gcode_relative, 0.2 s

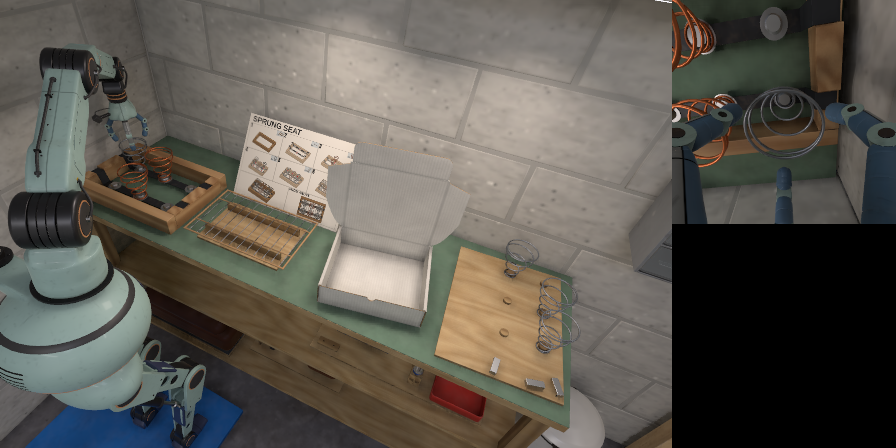R 503 390 928, 1 -1 -100, 62 78 0, 93, tips 0 -54 146, 47 27 147, -47 28 147. Base. Camera -359 -755 1715, 69 26 -67, 42 -91 7

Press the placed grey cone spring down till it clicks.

G91 G1 X-0.1 Y0.1 Z0.3 A0.0 B0.0 C0.0 S90.5
M100 (thumb) 0.0 3.8 0.0
M100 (index) -1.9 -1.3 0.0
M100 (middle) 1.9 -1.6 0.0
